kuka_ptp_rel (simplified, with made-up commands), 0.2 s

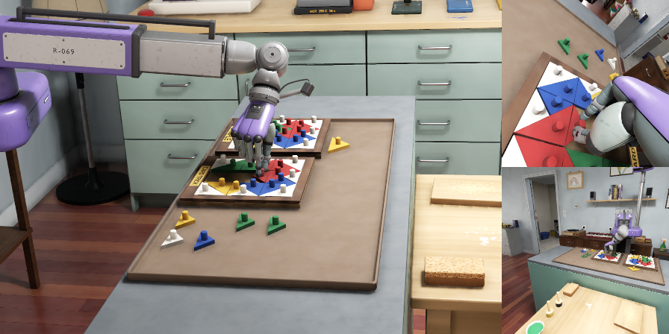R joints 4 83 155 -34 -98 113, 642 -151 43, 0 0 -100, -47 -88 0, 0, tips 16 37 122, 16 63 122, 7 33 73, -8 29 66, -18 31 58. Torso joints 701. Base. Camera 631 -1771 688, -1 93 -37, 100 -2 -6

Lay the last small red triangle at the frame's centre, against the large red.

SET_thumb({thumb_x -0.2, thumb_y -1.3, thumb_z -0.7})
SET_index({index_x -0.2, index_y 1.3, index_z 0.2})
SET_little({little_x 0.6, little_y 0.0, little_z 1.2})
